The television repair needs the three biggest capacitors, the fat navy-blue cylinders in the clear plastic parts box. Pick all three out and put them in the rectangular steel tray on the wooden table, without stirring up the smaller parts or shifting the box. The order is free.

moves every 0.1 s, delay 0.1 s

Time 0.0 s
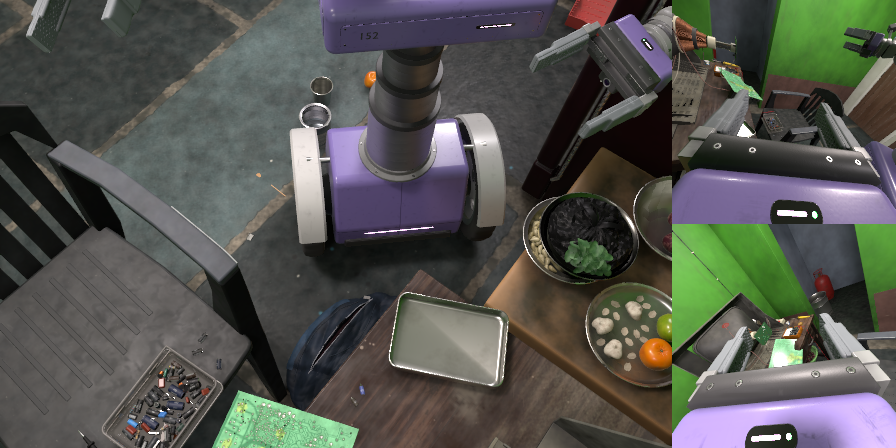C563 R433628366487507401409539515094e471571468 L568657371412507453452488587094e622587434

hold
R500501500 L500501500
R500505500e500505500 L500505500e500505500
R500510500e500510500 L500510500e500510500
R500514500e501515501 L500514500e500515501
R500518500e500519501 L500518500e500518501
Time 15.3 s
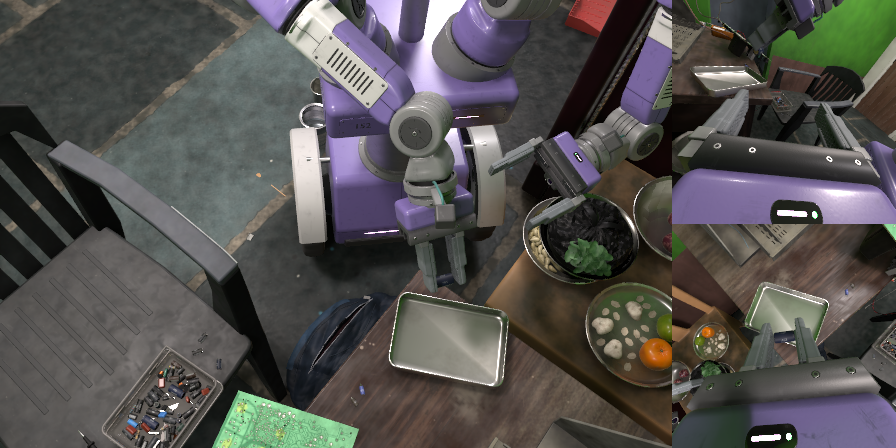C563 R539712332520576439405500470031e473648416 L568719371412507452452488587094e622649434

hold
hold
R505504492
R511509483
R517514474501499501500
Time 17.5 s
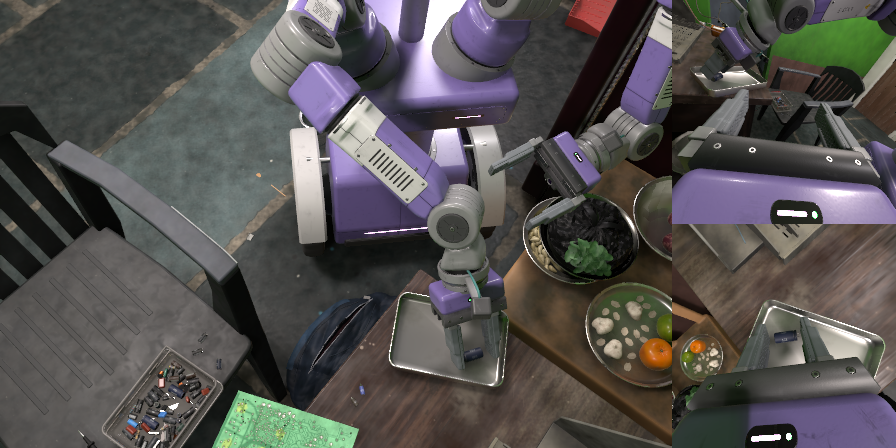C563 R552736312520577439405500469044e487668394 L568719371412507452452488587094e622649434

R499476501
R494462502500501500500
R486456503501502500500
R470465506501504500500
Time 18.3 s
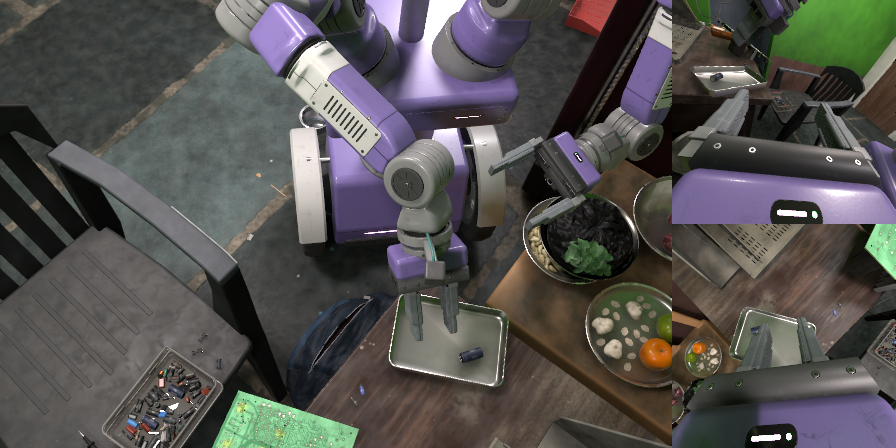C563 R531715316513578439402500478037e477656406 L568719371412507453452488587094e622649434

R446505509502508501500
R446508508502508501500
R447512507502508500500
R447516506501508500500
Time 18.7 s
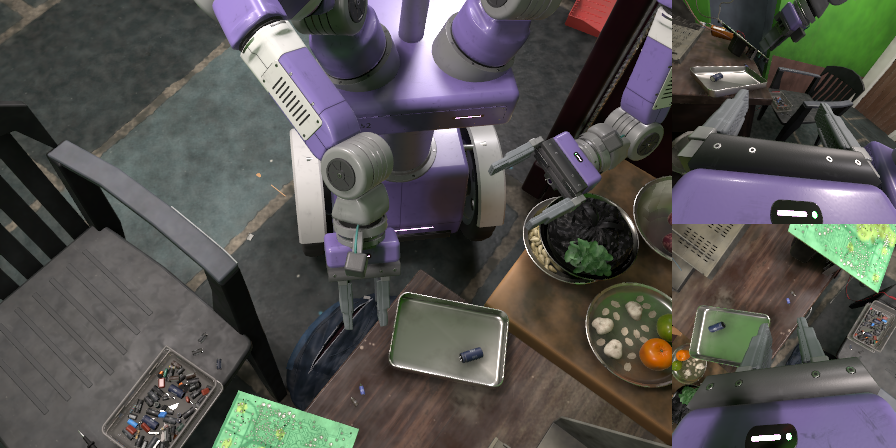C563 R508718320506580440400500490037e466652415 L568719371412507453452488587094e622649434

R448519506501507500500
R450522504501507500500
R452526502500507500500
R454529501500507500500
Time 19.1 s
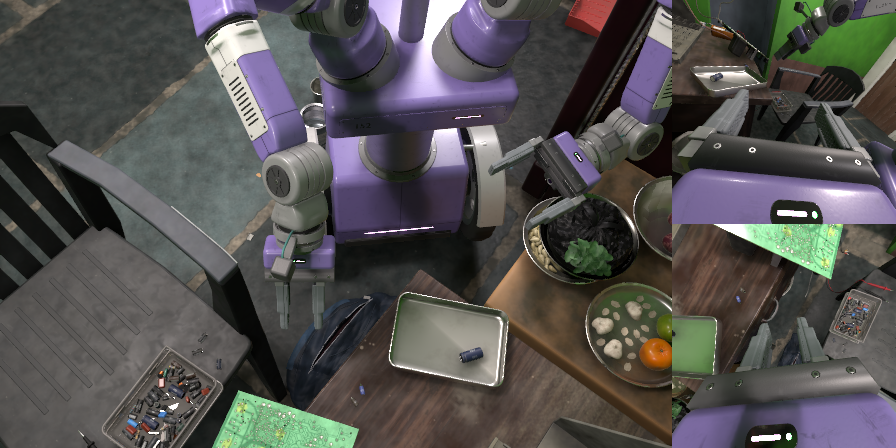C563 R486727321499581441400500501037e460652420 L568719371412507452452488587094e622649434

R455532501500507500500
R457534500500507501500
R459536500500507501500
R460537499500508500500e487518491
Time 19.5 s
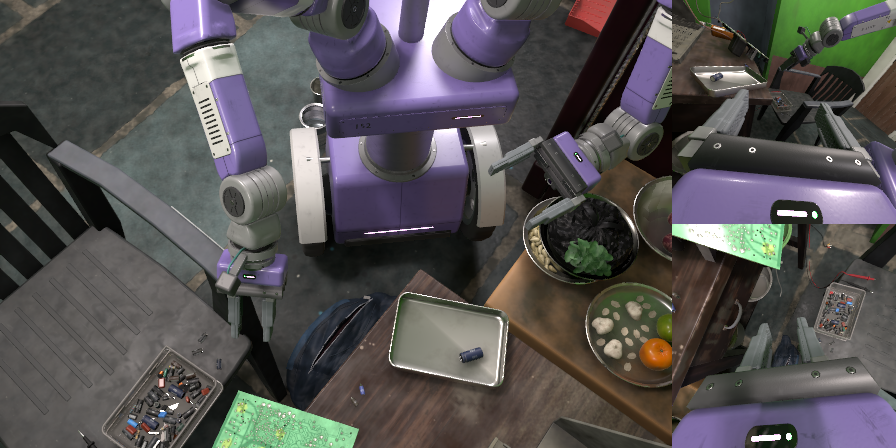C563 R467741321493581441401500511037e455656419 L568719371412507452452488587094e622649434

R461538500500508500500e487521490
R463540500500508500500e489522489
R465541500500509500500e490525488
R466542501500509500500
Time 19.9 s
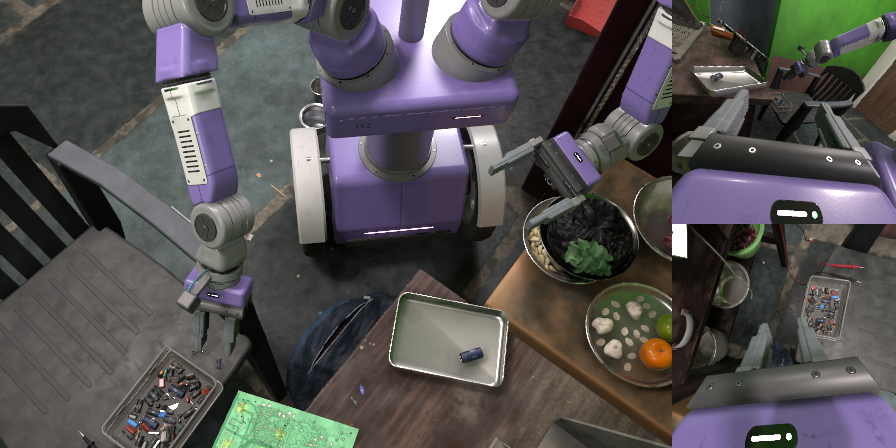C563 R450758321486581443403500523037e450665415 L568719371412507452452488587094e622649434

R467544501501509500500
R469544501501510500500
R471545501501510500500
R472546502501510499500
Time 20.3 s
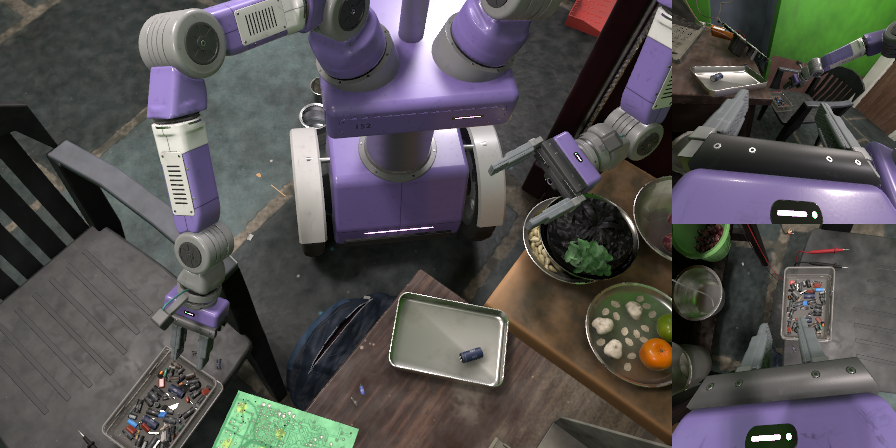C563 R436778321479582447407500537037e446678409 L568719371412507452452488587094e622649434

R473547502501510499500
R479547501501508500500
R486543501501506500500
R493531501
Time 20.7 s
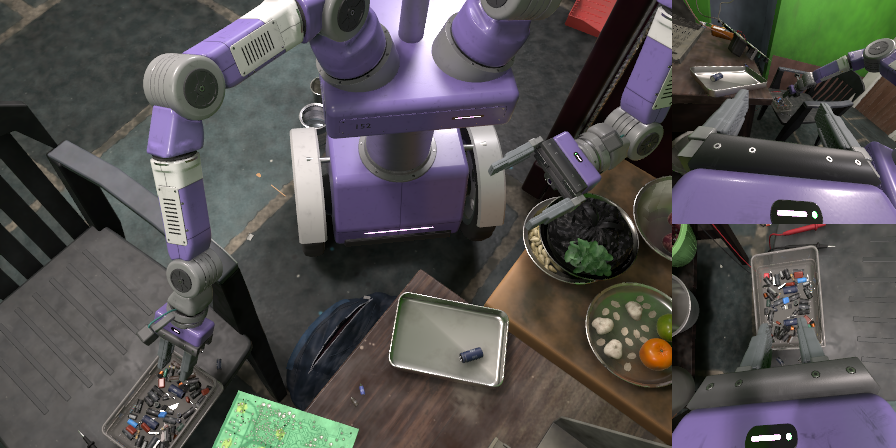C563 R426798322473583451413500549037e443694404 L568719371412507452452488587094e622649434

R497518500
R500508499
R500503500
hold
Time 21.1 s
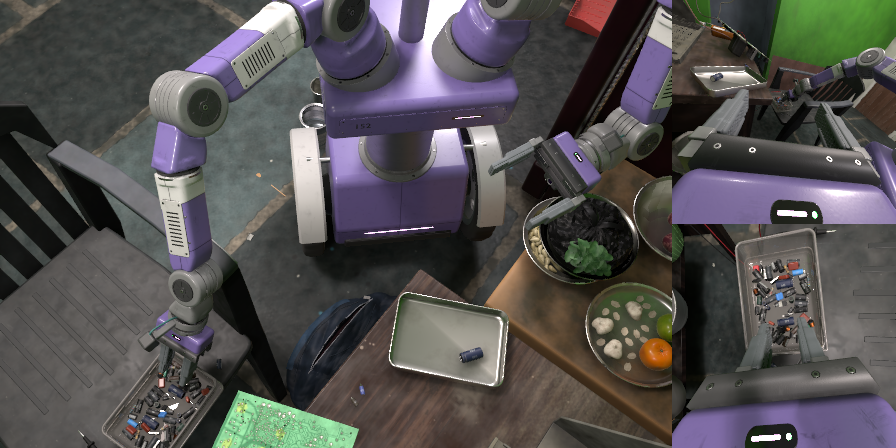C563 R425805322472583452414500550037e443703403 L568719371412507452452488587094e622649434

R500500500
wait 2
R497504493499501500500
R493510485
R490518481500501501500
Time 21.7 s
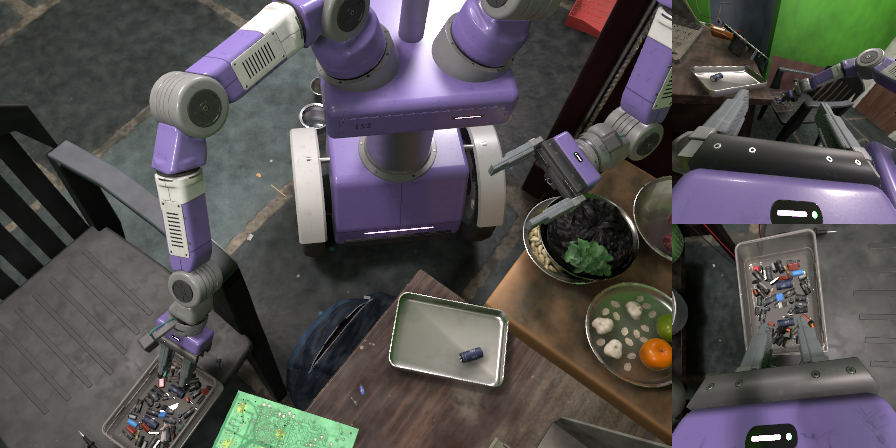C563 R424806321472583452414500551037e444704402 L568719371412507452452488587094e622649434

R488521481500501501500
R492518487
R496511495
R499506499
